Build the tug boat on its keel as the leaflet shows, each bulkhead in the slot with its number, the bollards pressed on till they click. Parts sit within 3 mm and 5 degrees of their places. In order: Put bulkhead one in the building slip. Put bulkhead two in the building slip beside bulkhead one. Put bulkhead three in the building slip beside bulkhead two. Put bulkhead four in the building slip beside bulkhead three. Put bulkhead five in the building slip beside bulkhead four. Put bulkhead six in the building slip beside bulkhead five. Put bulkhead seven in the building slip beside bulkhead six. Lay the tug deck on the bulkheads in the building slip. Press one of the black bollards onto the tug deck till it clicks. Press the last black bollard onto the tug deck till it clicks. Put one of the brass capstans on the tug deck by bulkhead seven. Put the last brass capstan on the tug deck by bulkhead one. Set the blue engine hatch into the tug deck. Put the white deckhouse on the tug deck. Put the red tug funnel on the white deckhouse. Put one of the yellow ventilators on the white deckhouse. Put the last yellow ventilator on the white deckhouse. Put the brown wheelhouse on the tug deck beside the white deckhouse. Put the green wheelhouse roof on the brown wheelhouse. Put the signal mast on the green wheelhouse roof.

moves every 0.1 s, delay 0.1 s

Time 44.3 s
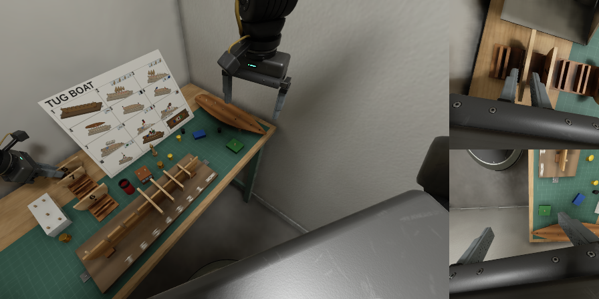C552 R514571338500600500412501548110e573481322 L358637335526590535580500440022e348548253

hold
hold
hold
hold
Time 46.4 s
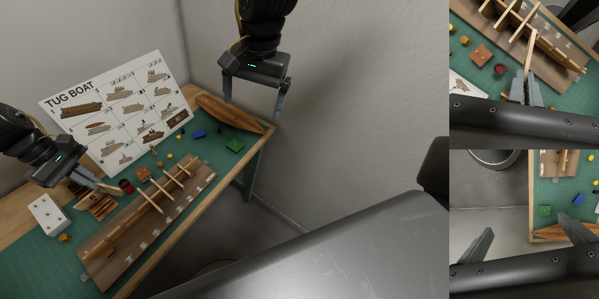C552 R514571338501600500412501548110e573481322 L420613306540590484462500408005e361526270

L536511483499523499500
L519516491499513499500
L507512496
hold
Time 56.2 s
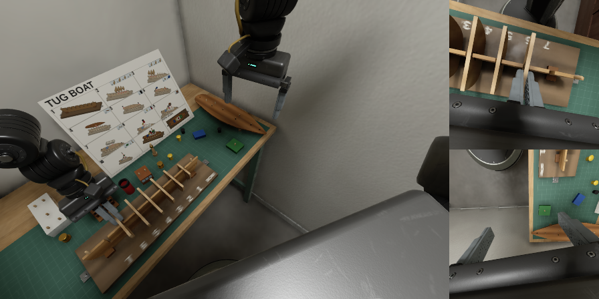C552 R514571338500600500412501548110e573481322 L427630291534590472436500423005e362538275

L501503500
hold
hold
L501500500500500500513
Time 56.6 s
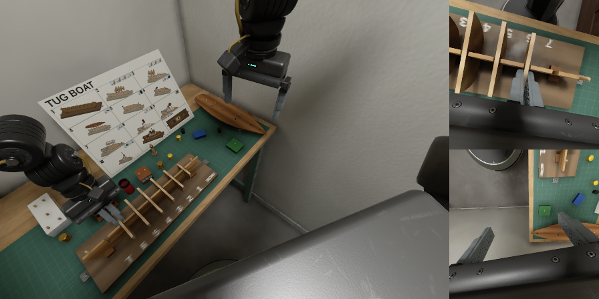C552 R514571338500600500412501548110e573481322 L427632291534590472436500423005e362539275

hold
L501499500
L500499500
hold
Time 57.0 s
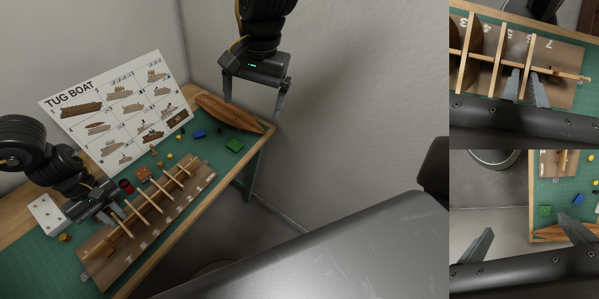C552 R514571338500600500412501548110e573481322 L427632291534590472436500423018e362539275

hold
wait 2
L499486500500499500500
L497474502500496500504
L486476509500488500500e489484481
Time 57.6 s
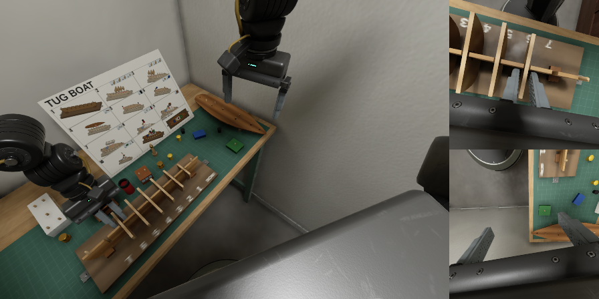C552 R514571338501600500412501548110e573481322 L426628291534590473437500422018e361535273

L474487516500479500500e484493474
L462495523500470500500e478502466
L455499528500465500500e478507464
L453501530500463500500e481509466
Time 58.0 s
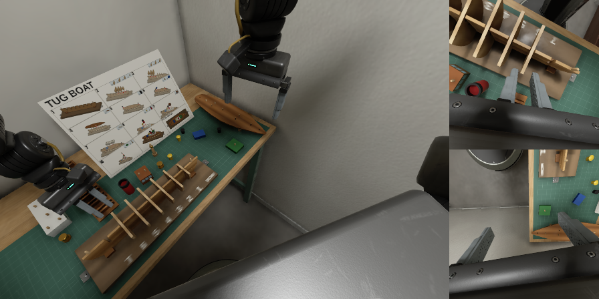C552 R514571338500600500412500548110e573481322 L414623299541590486467500406022e352535260

L453501530500462500500e484509469
L453500530500462500500e487508473
L451500530500462500500
L450500530501462501500
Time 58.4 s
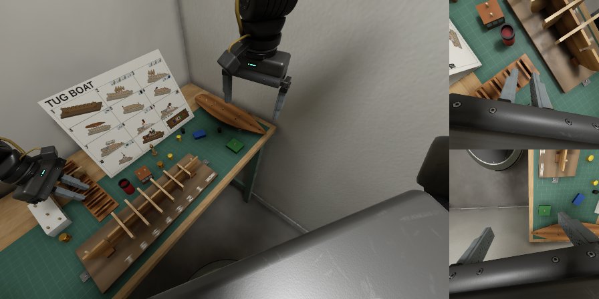C552 R514571338500600500412500548110e573481322 L394623312543590509523499403022e346538248

L451501530501463501500
L453501528500465501500
L457502525500468500500
L470509518501477500500
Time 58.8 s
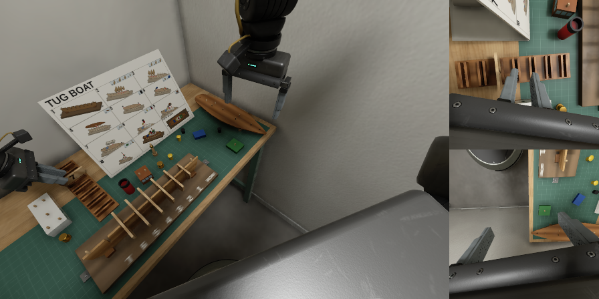C552 R514571338501600500412501548110e573481322 L373624325532590530569499427022e345542245

L484515510501488501500
L494512504500495501500
hold
hold
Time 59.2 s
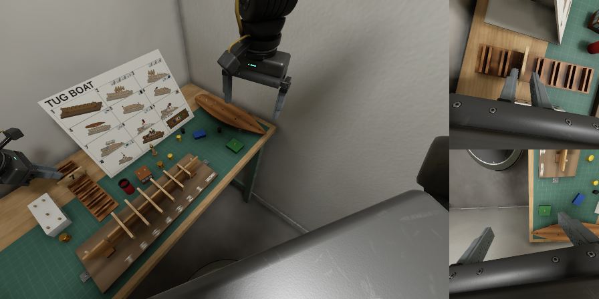C552 R514571338501600500412501548110e573481322 L367628328526590535580500440022e345544245

hold
hold
hold
L500505500
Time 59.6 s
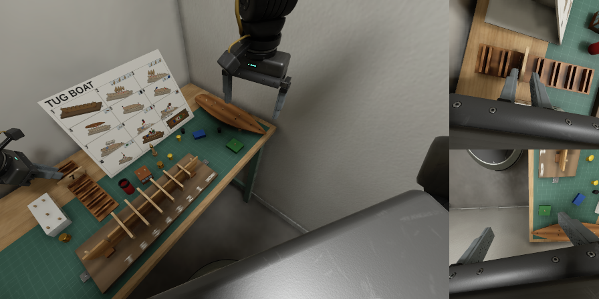C552 R514571338501600500412501548110e573481322 L367628328526590535580500440022e345544245

L501511500
L501515500
L500515500
L499516500
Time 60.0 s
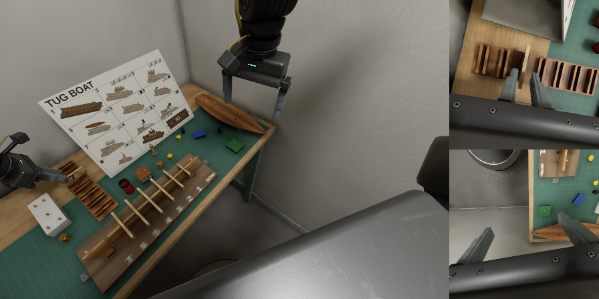C552 R514571338500600500412501548110e573481322 L367634328526590535580500440022e345547246

L500515500
L501512500e500503504
L500508500
L500504500
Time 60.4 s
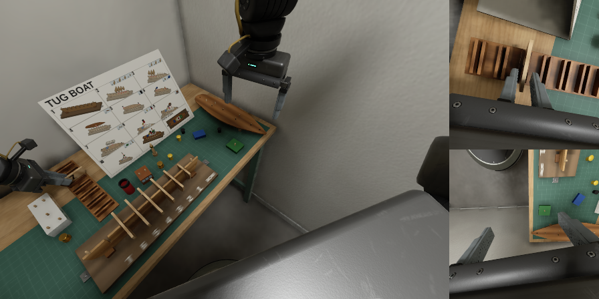C552 R514571338500600500412501548110e573481322 L367639328526590535580500440022e346549248

hold
hold
L500499500500500500478
hold
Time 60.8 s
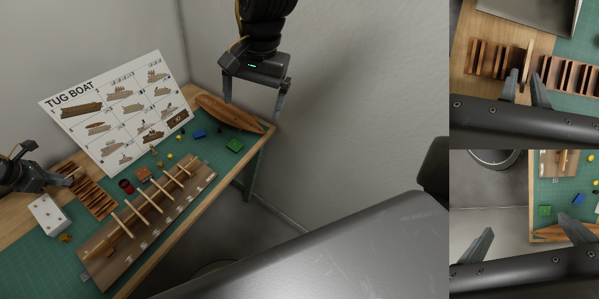C552 R514571338501600500412501548110e573481322 L367639328526590535580500440016e346549248

L500500500
hold
hold
hold
L501484499
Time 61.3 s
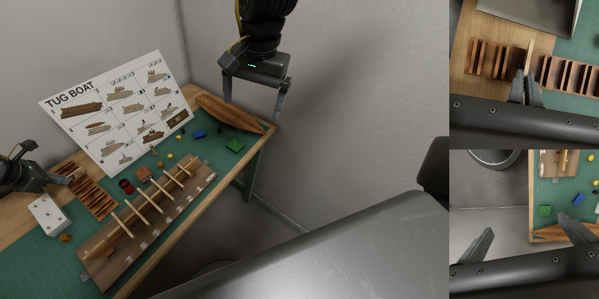C552 R514571338500600500412501548110e573481322 L367639328526590535580500440005e346549248

L503469498500502500500
L512463492500510500500
L524468482500519500500
L535477472500529500500
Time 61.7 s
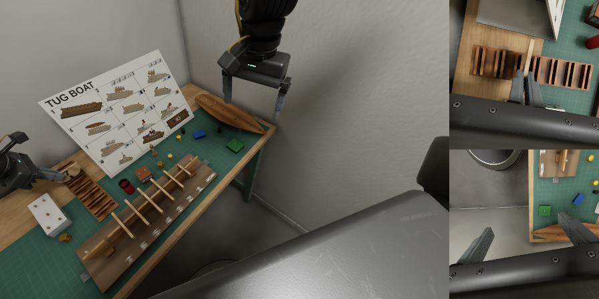C552 R514571338501600500412501548110e573481322 L372626324531590531571500429005e345543244

L542487466500536500500
L546491463499539499500e501487502
L546492462499539499500e504486508
L546492461499540500500
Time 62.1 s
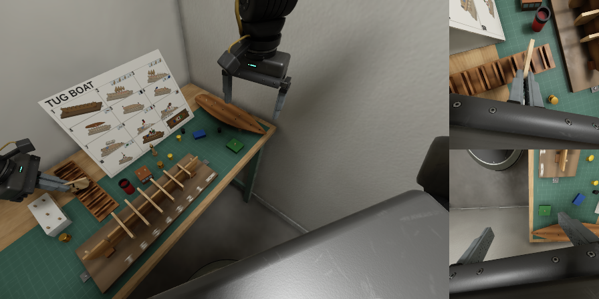C552 R514571338501600500412501548110e573481322 L390621309542590511525501403005e345537244

L545492461499539500500
L544492461499539500500
L543492461499539499500
L539492464499537499500
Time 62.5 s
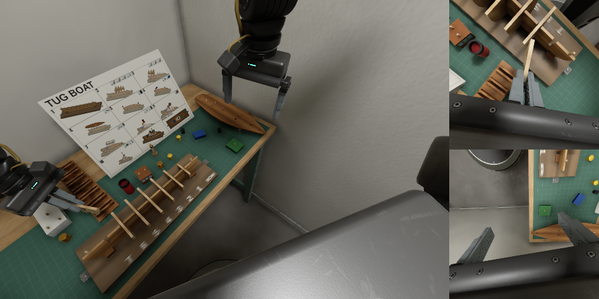C552 R514571338501600500412501548110e573481322 L408618293541590487469500405005e349532252

L536495467499534499500e517486530
L526504477500524500500e515493526
L515512487500514500500
L506511494
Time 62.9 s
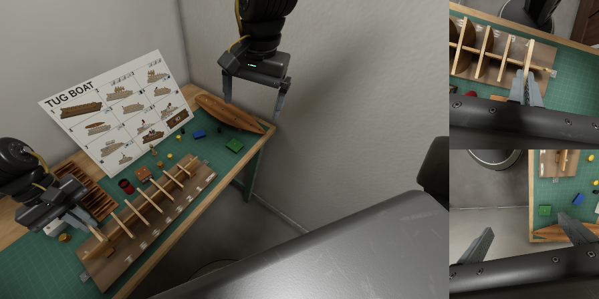C552 R514571338500600500412501548110e572481322 L419619283534590473437500422005e354530262

hold
hold
hold
hold
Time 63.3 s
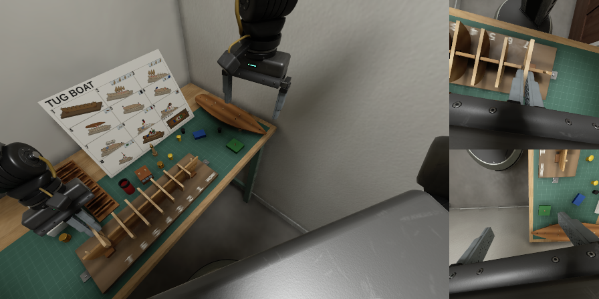C552 R514571338501600500412501548110e573481322 L420620282534590472436500423005e355531263

hold
L500505500
L499510500
L500513500
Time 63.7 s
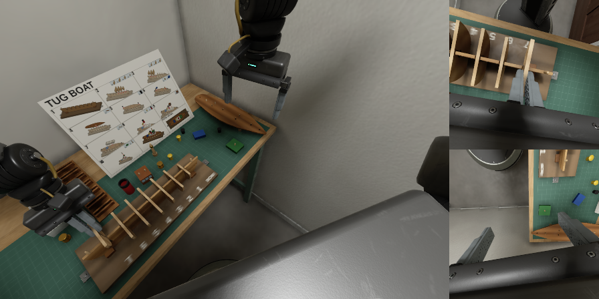C552 R514571338501600500412501548110e573481322 L420622282534590472436500423005e355532263

L500514500
L500515500
L500515500
L500515500
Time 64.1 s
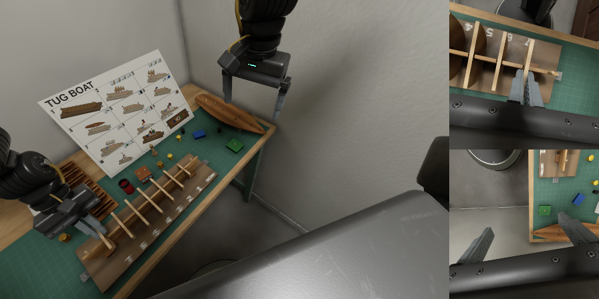C552 R514571338500600500412501548110e573481322 L419628282534590472436500423005e355537265

L500513500
L501508500
hold
hold
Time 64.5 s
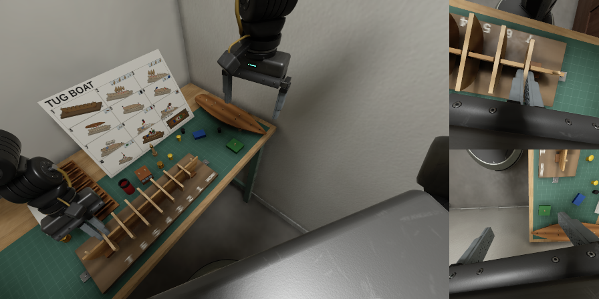C552 R514571338501600500412501548110e573481322 L420632282534590472436500423005e355539266

L500500500500500500513
hold
hold
hold
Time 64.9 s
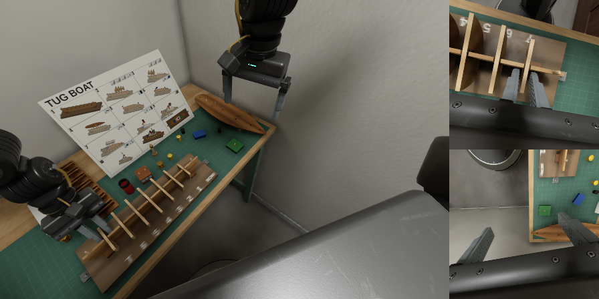C552 R514571338501600500412501548110e573481322 L419632282534590472436500423018e355539266

hold
L500499500
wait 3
R499505507500509501500 L499485499
R498512514499518501500 L495471498501497502500
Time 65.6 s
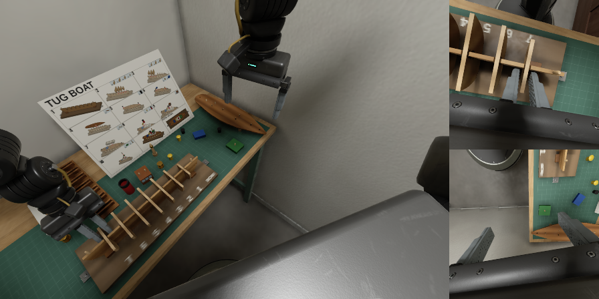C552 R514572339500600500415500552110e573481323 L419630282534590472436500423018e355537265

R498518522498527501500 L479468495505490508500
R497521527498533502500 L461471491509482514500e483473453
R496523529498535502500 L448473487511477519500e483474446
R495523529499536503500 L443475485510475522500e488479451
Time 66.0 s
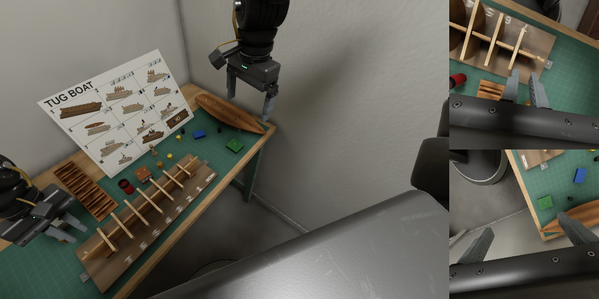C552 R513581350497600497446501584110e571490330 L405617279521597490456500410018e348527247

R496524530500536503500e502530521 L451479486507478519500e493484463
R497525532500537503500e502532521 L463484490504483515500
R497525533500537503500 L480491495502491509500
R496524532501536503500 L493498499500497504500
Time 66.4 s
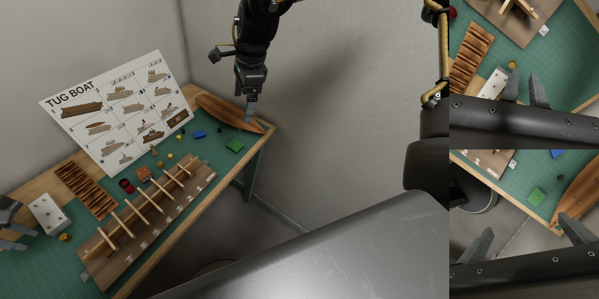C552 R511591363492600499498501600110e571502339 L389610275501600501479501402018e346522235

R495523531501536503500
R496523531501537503500
R496523532502537503500
R497523532503536503500
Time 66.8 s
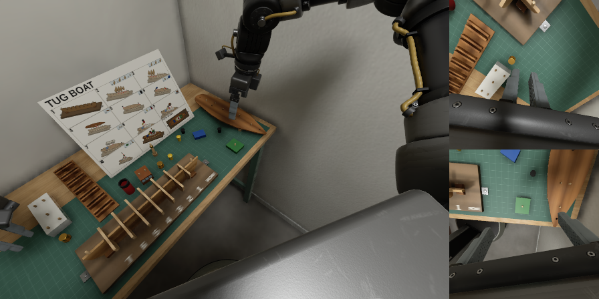C552 R510601377489599505550501587110e569512345 L389610275500600500480500402018e346522236

R497523532503536502500
R497524533503536502500
R496524532503536502500e482521508
R496523532503536502500e478520507
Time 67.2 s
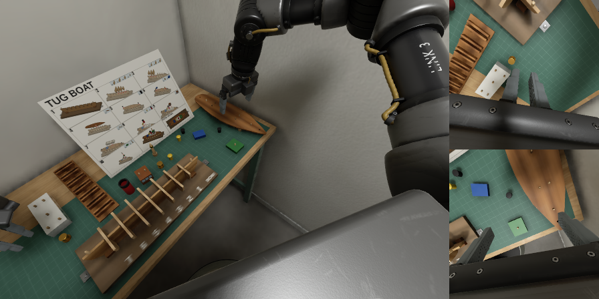C552 R509612390492599514587501549110e563522349 L389610275500600500480500402018e346522236

R497523532504537501500
R498523532504537500500
R498523531504536500500
R498523531504536500500
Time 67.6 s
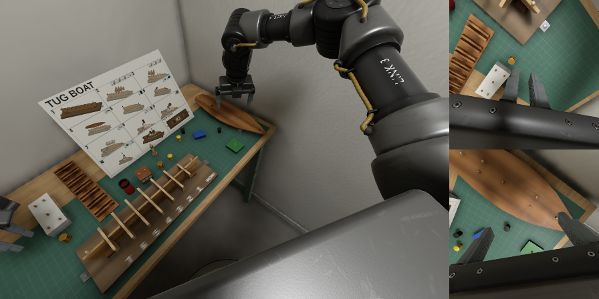C552 R508622404501598520600500496110e551533351 L389610275500600500480500402018e346522236

R498523530504535499500
R498523527503531499500
R498523519502523499500
R498522511502514499500
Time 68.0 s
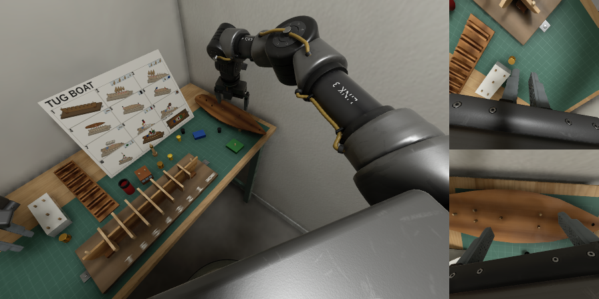C552 R508632415511597521588500453110e530549348 L389610275500600500480500402018e346522236

R498514505
hold
hold
hold
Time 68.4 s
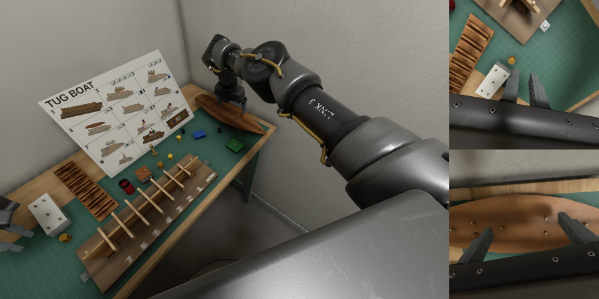C552 R508636416513597521586500449110e524554346 L389610275500600500480500402018e346522236

R499502502500500500500
R498504503
R498509502
R500513501
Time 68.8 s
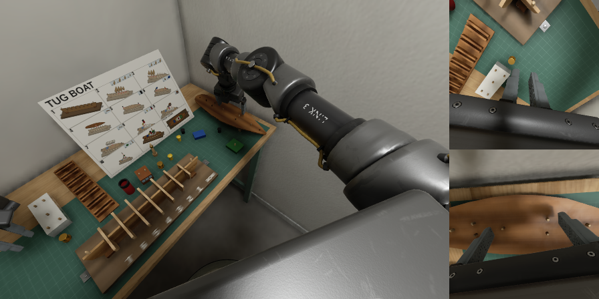C552 R508637417513597521586500449110e521558345 L389610275500600500480500402018e346522236

R501514500
R500509501
R500505500
hold
